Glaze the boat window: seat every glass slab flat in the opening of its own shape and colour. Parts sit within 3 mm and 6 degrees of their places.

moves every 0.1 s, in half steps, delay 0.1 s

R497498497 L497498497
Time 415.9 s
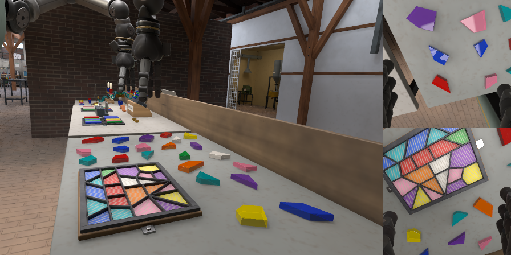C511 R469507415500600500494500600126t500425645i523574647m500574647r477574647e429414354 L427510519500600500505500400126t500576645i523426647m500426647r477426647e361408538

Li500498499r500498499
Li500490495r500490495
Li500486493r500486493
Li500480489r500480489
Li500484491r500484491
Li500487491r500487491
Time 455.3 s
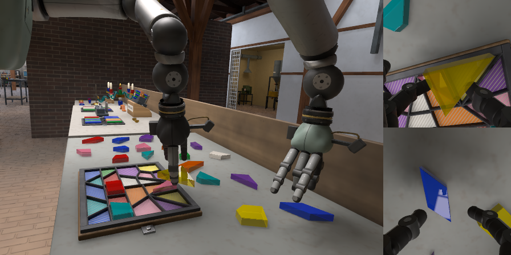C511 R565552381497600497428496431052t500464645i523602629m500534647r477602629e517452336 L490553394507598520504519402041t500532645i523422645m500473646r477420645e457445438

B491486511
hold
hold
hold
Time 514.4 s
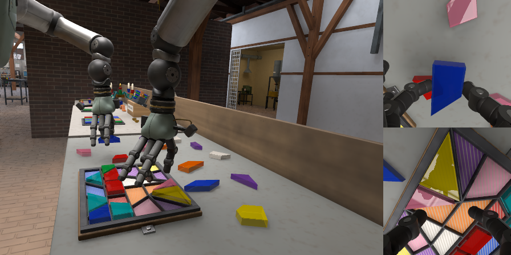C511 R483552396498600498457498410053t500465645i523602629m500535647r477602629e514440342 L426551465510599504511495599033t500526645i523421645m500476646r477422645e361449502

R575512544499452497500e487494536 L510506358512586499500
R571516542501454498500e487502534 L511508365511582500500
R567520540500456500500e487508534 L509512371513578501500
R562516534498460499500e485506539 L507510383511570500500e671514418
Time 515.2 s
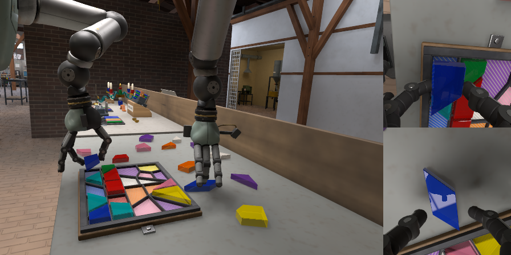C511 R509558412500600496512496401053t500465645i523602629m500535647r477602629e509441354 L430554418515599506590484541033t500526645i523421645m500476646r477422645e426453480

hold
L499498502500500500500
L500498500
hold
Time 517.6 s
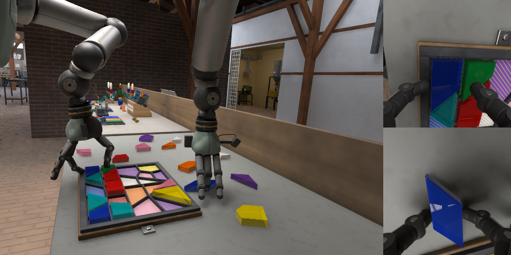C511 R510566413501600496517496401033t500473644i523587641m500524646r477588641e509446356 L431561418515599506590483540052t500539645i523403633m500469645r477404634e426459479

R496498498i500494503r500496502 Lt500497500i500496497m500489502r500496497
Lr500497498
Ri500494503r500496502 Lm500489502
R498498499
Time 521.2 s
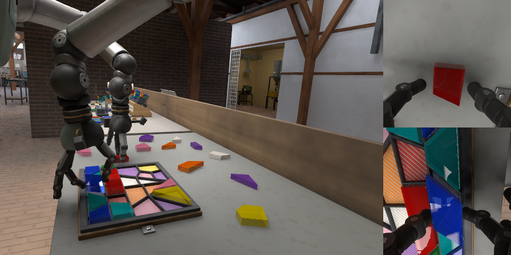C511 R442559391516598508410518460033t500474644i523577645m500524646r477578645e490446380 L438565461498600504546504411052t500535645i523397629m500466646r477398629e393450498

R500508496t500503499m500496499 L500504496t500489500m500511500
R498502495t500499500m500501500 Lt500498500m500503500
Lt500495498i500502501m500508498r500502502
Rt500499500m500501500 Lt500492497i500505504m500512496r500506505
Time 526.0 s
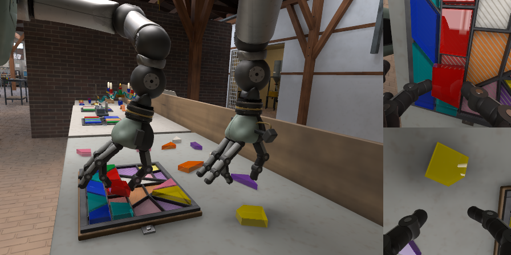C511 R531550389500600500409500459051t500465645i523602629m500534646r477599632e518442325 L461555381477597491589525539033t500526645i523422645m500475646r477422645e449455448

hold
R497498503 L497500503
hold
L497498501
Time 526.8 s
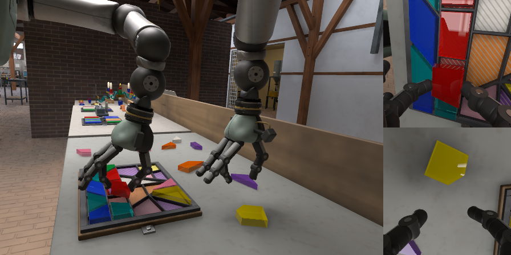C511 R531550389500600500409500459051t500465645i523602629m500534646r477599632e518442325 L461557381477597493589524540033t500526645i523422645m500475646r477422645e449456447

L497520501e506500485
L497514501e503502493
L497512501t500494498m500510497e498504499
L497506501t500498500m500502500
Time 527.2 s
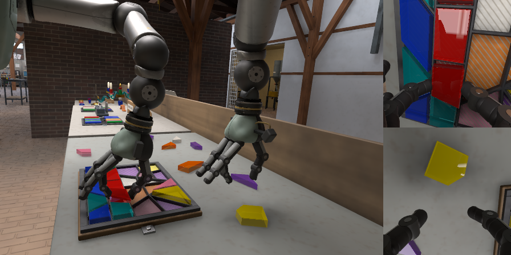C511 R531550389500600500409500459051t500465645i523602629m500534646r477599632e518443324 L461561381477597496589523540033t500526645i523422645m500475646r477422645e450456444

L497502501t500501500m500499500
hold
Lt500501500
L494500499t500502500m500499500
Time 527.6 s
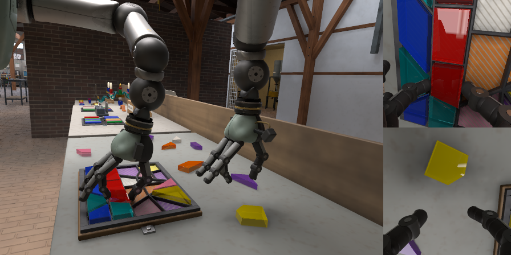C511 R531550389500600500409500459051t500465645i523602629m500534646r477599632e518443325 L461562381477597495589523540036t500527645i523422645m500473646r477422645e451456444

L494498499t500505500m500497500
L494498499t500510500i500490495m500492500r500490495
Lt500510500i500484491m500490501r500484491
Lt500506500i500484490m500489501r500484490
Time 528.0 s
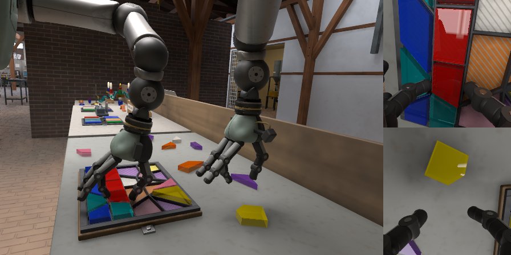C511 R531550389500600500409500459051t500465645i523602629m500534646r477599632e518443325 L461562381477597495589523540043t500532645i523418643m500472646r477417643e450456444

Lt500502500i500487491m500488501r500486490
L494496499i500489492m500487501r500490493
L494488499t500503500i500492494m500483501
L494478499t500507500i500495496m500482500r500496497
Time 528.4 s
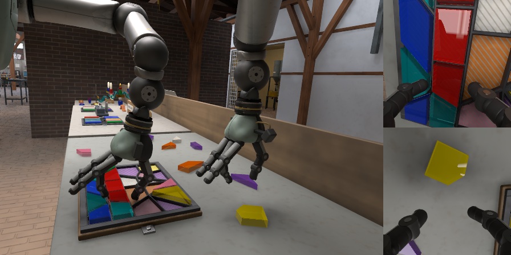C511 R531550389500600500409500459051t500465645i523602629m500534646r477599632e518443324 L461561381477597495589523540054t500536645i523401632m500464646r477400631e450456444

L497464501t500510500m500492500
L500460509500504500500m500498500r500499499
L503468523499508497500m500502500
L504478545497514497500
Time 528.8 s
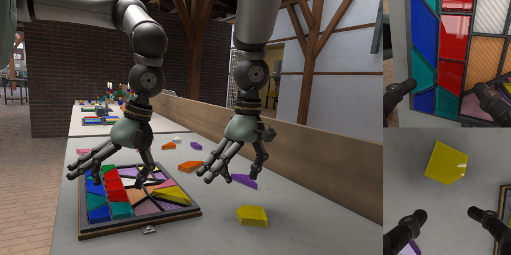C511 R531550389500600500409500459051t500465645i523602629m500534646r477599632e518443324 L461554382477597496590522539073t500544645i523398630m500453646r477398630e450452445

L509484578496524494500r500499499
L516490603494532493500r500498498
L522494614494536493500
L526496620495540491500
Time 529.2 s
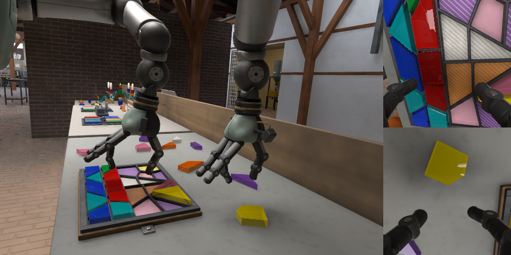C511 R531550389500600500409500459051t500465645i523602629m500534646r477599632e518443325 L464551400481598496596520520074t500546645i523398630m500455646r477399631e445446457

L530496620496540489500e462464551
L534498617497540492500
L540498618497540492500
L544500613497540492500
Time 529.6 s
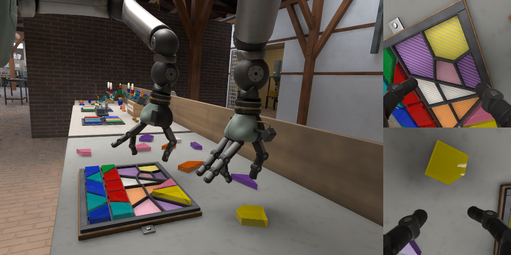C511 R531550389500600500409500459051t500465645i523602629m500534646r477599632e518442325 L472551427485599498598515489074t500546645i523398630m500455646r477399631e437438468

L551498612500540491500
L556500612500542491500e491510511
L560502607500542491500e497526507
L566504603500540491500e509530495
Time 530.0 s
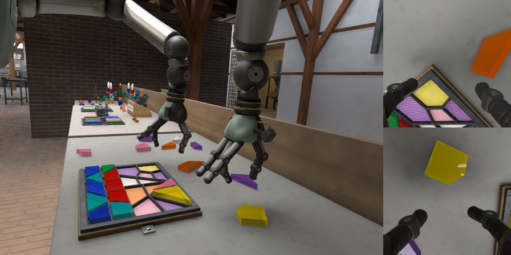C511 R530550389500600500409500459051t500465645i523602629m500534646r477599632e518442325 L484551452490600500591509459074t500546645i523398630m500455646r477399631e432437473

R498496499 L574506596501540492500e521538483
L574508585501538494500e533552469
L566508568501532494500e538550458
L556504553502526495500e539546451
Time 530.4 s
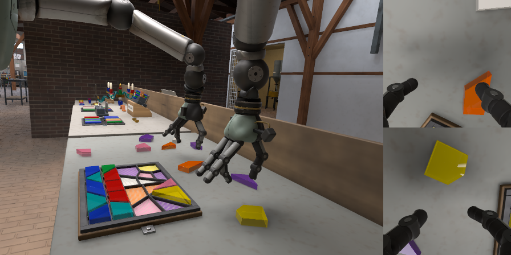C511 R531550390500600500409500459051t500465645i523602629m500534646r477599632e518442324 L500553472495600502576505435074t500546645i523398630m500455646r477399631e436445470

L534502528503518497500e530536461
Re503508503 L513502510e518526475
L505494504502502496500
hold
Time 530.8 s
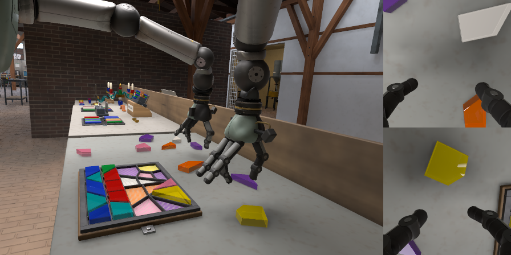C511 R531549389500600500409500459051t500465645i523602629m500534646r477599632e518443324 L508553478497600503569505428074t500546645i523398630m500455646r477399631e441451463

L492502499500500500500
hold
hold
hold
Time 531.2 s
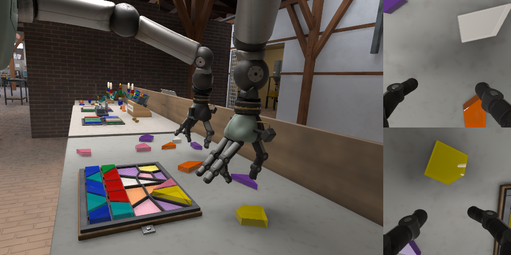C511 R531550389500600500409500459051t500465645i523602629m500534646r477599632e518442324 L508554478497600503569504427074t500546645i523398630m500455646r477399631e441451464

hold
L495498498
L493498497
hold
hold
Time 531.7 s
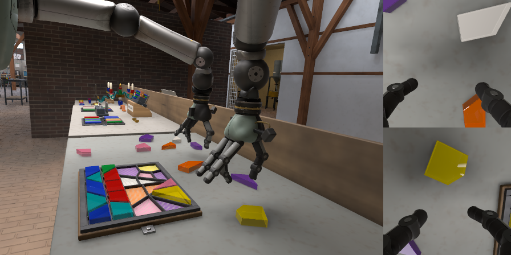C511 R531550389500600500409500459051t500465645i523602629m500534646r477599632e518442324 L507554478497600503569504427074t500546645i523398630m500455646r477399631e440451464

hold
B504499500
B514496500
B525492500
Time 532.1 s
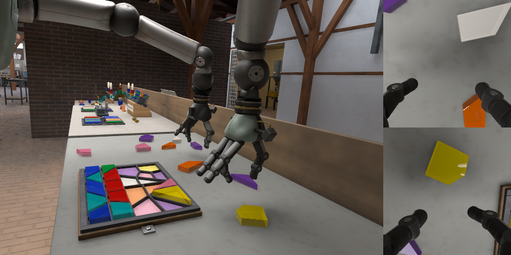C511 R531549390500600500409500459051t500465645i523602629m500534646r477599632e519442324 L508553478497600503569504427074t500546645i523398630m500455646r477399631e441451464

B533490500
B536489500
B535489500
B528491500
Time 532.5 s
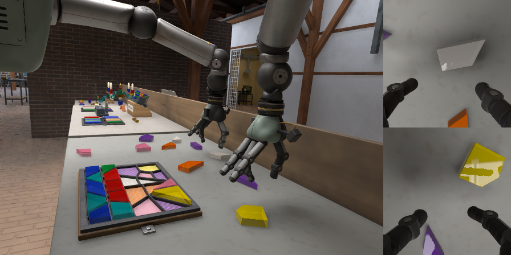C511 R547550394500600500409500459051t500465645i523602629m500534646r477599632e532443329 L524554482497600503569504427074t500546645i523398630m500455646r477399631e454451467

L489492495 B517495500
hold
hold
hold
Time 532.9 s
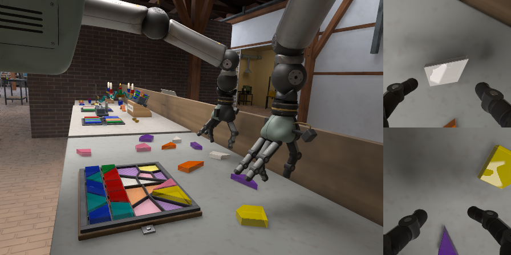C511 R553550395500600500409500459051t500465645i523602629m500534646r477599632e540442330 L530554484497600503569504427074t500546645i523398630m500455646r477399631e462450471

hold
hold
hold
hold
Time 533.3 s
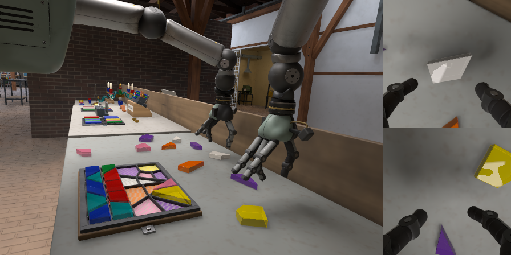C511 R552550395500600500409500459051t500465645i523602629m500534646r477599632e540442330 L529554484497600503569504428074t500546645i523398630m500455646r477399631e462451470

hold
hold
hold
L494508499
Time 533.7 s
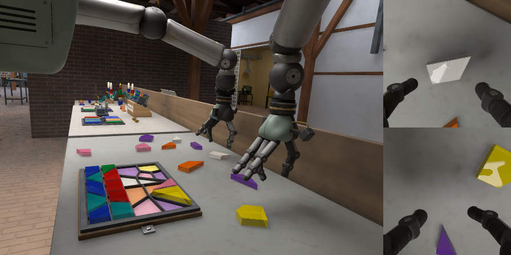C511 R552550395500600500409500459051t500465645i523602629m500534646r477599632e540442330 L529553484497600503569504427074t500546645i523398630m500455646r477399631e462451470

L491520500500498500500
L488532501500496500500
L488538501
L491538500
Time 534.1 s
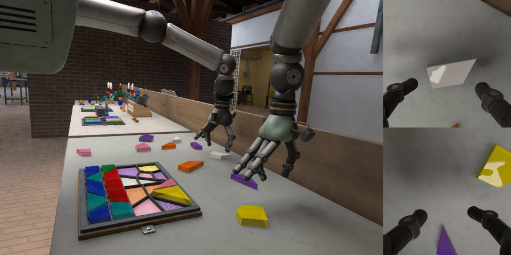C511 R552550395500600500409500459051t500465645i523602629m500534646r477599632e540442330 L528559484497600503570504429074t500546645i523398630m500455646r477399631e462453470

L492534499t500498500m500502500r500498498
L496522498t500495500m500506500
L496512498t500492500m500509500
Lt500489500m500511500
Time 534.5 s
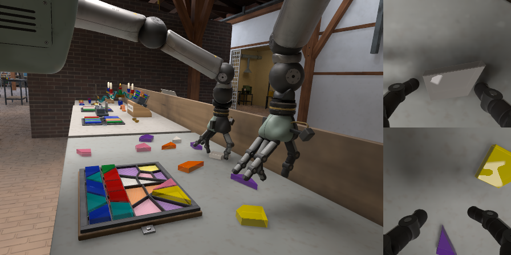C511 R552550395500600500409500459051t500465645i523602629m500534646r477599632e540442330 L528566484497600503570504429068t500544645i523398630m500458646r477399631e463459469

Lt500498500m500504500r500498498
Lt500494499i500502501m500508499r500500499
Lt500492499i500505504m500513498r500503503
Lt500490498i500508506m500515497r500506505
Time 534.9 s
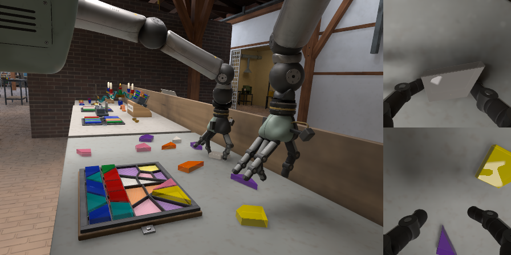C511 R552550395500600500409500459051t500465645i523602629m500534646r477599632e540442330 L528566484497600503570504429055t500538645i523400631m500465646r477401633e463459469

Lt500487498i500507505m500517497r500506505
Li500504503r500506505
Li500501501r500505504
hold
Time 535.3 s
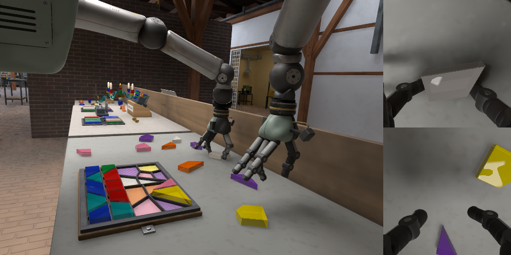C511 R552550395500600500409500459051t500465645i523602629m500534646r477599632e540442330 L528566484497600503570504429053t500537645i523412640m500466646r477408638e463459469

L496496498i500499499r500502501
hold
Lr500502501
Li500503502r500504502
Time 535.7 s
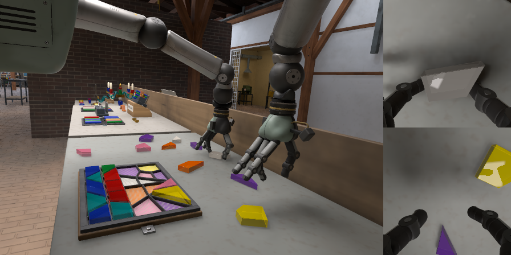C511 R552550395500600500409500459051t500465645i523602629m500534646r477599632e540442330 L528566484497600503570504429053t500536645i523411640m500466646r477411640e463459468

Li500504503r500505503
R498500499 L496490500
R501504498500498500500 L496478500i500501500r500504502
R504508500500494500500t500501500m500498500r500503497 L496462498500498500500i500498498
R508510506500490500500t500505500i500498502m500492499r500502498 L495448498
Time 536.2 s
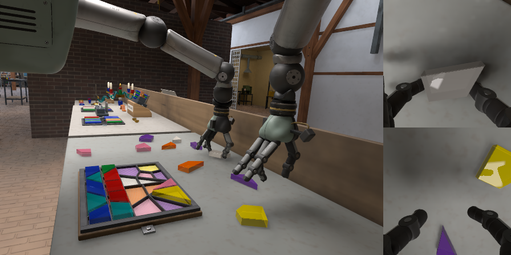C511 R553550395500600500409500459051t500465645i523602629m500534646r477599632e540443330 L528564484497600503570504429053t500536645i523414642m500466646r477416643e462457469

R506510516500484500500t500501500i500500499m500498500r500504497 L483448495498492499500r500502501
R496508529498480499500r500502498 L465462489498478499500
R488504536498480499500r500504496 L439474475498458499500
R484502541500478500500m500502500 L410480461498436499500
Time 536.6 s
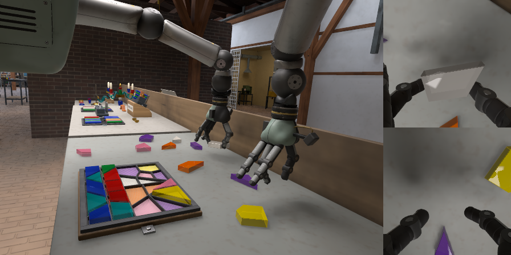C511 R554553399500600500414500449046t500467645i523600631m500530646r477600631e539444335 L525554483497600502576504435053t500536645i523416643m500466646r477419644e458450476

R482500540500478500500i500502498 L393486445497420501500
R481498538498478499500 L389492430496410500500
R482498536497478501500i500502498 L390496417495406502500
R483500534499478502500 L395498410496406505500
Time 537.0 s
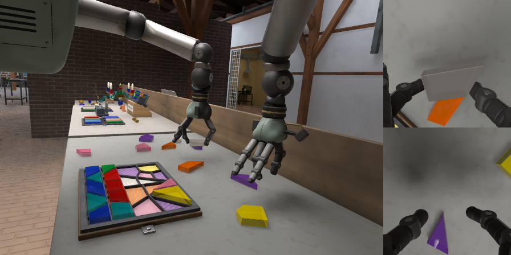C511 R551553408500600498424499435048t500466645i523598633m500532646r477602629e537444344 L503552471498600500599502486053t500536645i523416643m500466646r477419644e440450493

R483500534500478500500i500502498 L405500404496408505500
R485500535500478500500 L415502400496410505500
R483502534500478500500 L421502396495412507500
R483506530500480500500 L430504395495414507500
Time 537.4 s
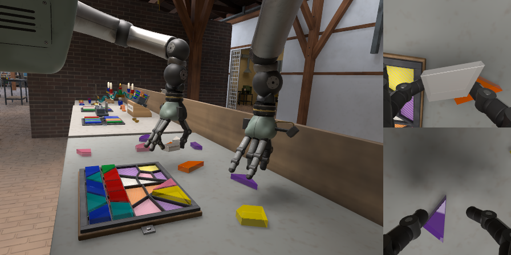C511 R547554416499600497436498423048t500466645i523596635m500532646r477602629e535445353 L483552451499600496585503553053t500536645i523416643m500466646r477420644e430457498

R485508530499480502500 L437506394497416507500e529514484
R485510530499480502500 L444508395496418509500e547504473
R483514530500480500500 L448510390496418509500e552520466
R484514526500484500500 L455510398496424509500e560508458
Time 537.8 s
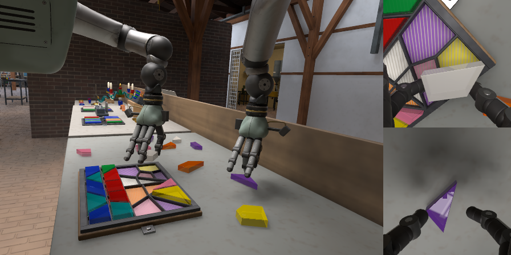C511 R544556423499600497449496414048t500466645i523595635m500532646r477602629e531446361 L469553429499600492537507593053t500536645i523416643m500466646r477420644e435461495

R486510522500486500500 L466508413497436507500e563484456
R490506513500490500500 L477504442498456505500e545480467
R495502507502494501500 L488500468498476504500
L494498489
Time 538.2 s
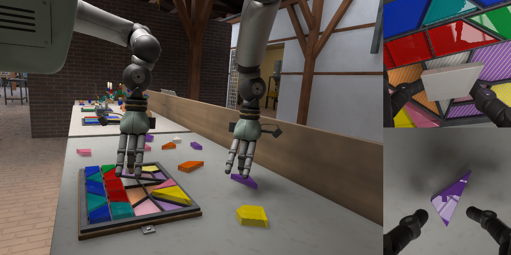C511 R541558428499600496459496409048t500466645i523595635m500532646r477602629e528448367 L461555410499599490491510599053t500536645i523416643m500466646r477420644e448460485

R498498499500500500500 L497500497498498499500
hold
L498498499
hold
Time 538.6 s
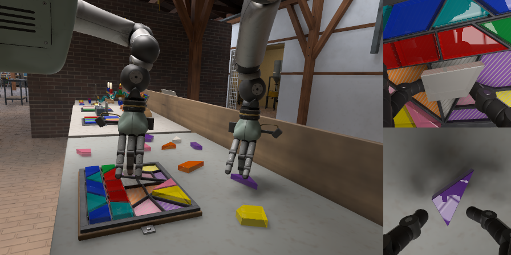C511 R541559429498600496460496409048t500466645i523595635m500532646r477602629e528448367 L461556409499599489487511598053t500536645i523416643m500466646r477420644e449461485

hold
R500498496
R500498496 L501500498
R500498496
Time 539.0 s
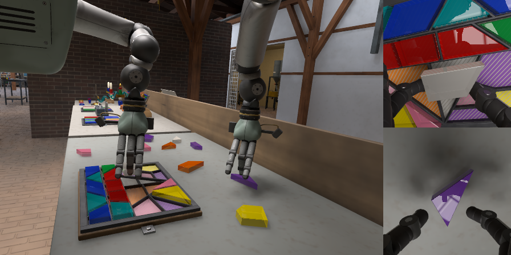C511 R541559428498600496459496409048t500466645i523595635m500532646r477602629e528448367 L461555409499599489487511599053t500536645i523416643m500466646r477420644e449461485

hold
hold
L498506499502500501500
L498516499
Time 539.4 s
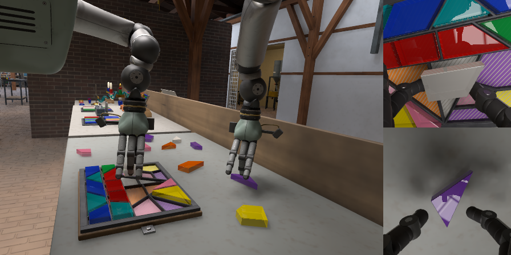C511 R541559428498600496459496409048t500466645i523595635m500532646r477602629e528448367 L461556409499599489487511599053t500536645i523416643m500466646r477420644e449461485

L498520499
L498520499
L500516500
L498512499t500491499i500496497m500513498r500501500
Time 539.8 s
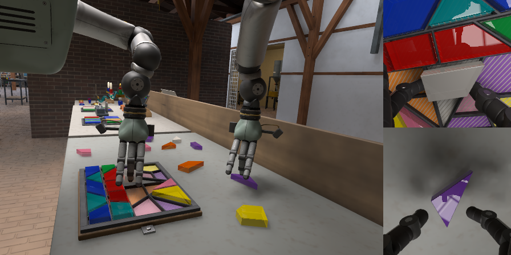C511 R541559428498600496459496409048t500466645i523595635m500532646r477602629e528448367 L461561409499599489487510599053t500536645i523416643m500466646r477420644e449464484

L498506499t500497500i500498499m500505500
L499504497t500501500i500499500m500499500r500499500
Lr500499500
Lt500501500
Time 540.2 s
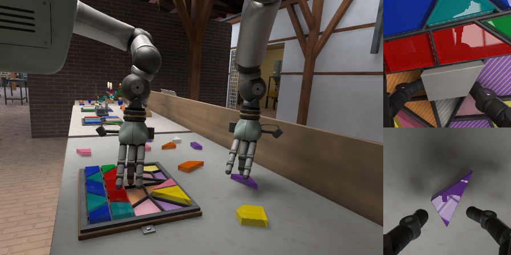C511 R541559428499600496459496409048t500466645i523595635m500532646r477602629e528448367 L461562409499599490487510599055t500537645i523416643m500464647r477419644e449465484

Lt500501500m500499500
L499498497t500504500i500497498m500497500r500496498
Lt500508500i500492495m500493500r500490494
Lt500511500i500487491m500492500r500485490
Lt500508500i500487491r500485490
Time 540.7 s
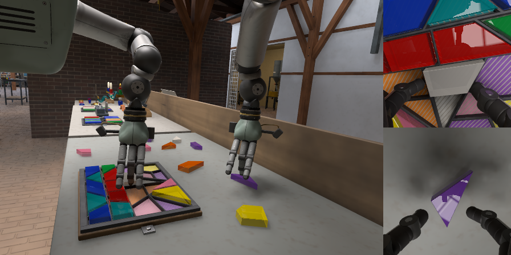C511 R541559428498600496459496409048t500466645i523595635m500532646r477602629e528448367 L461562409499599490487510599060t500540645i523414642m500462647r477416643e449465484

Lt500503500i500490492r500489492
L498498499r500492494
L498490499i500495496r500495496
L498482499
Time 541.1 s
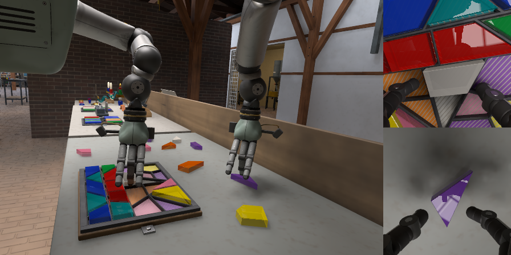C511 R541559428498600496459496409048t500466645i523595635m500532646r477602629e528448367 L461562409499599489487510599073t500547645i523401632m500456647r477401632e449465484

L498472499i500498498
L497466503500498500500r500499499
L496470518500494500500i500498498
L495478541501488503500
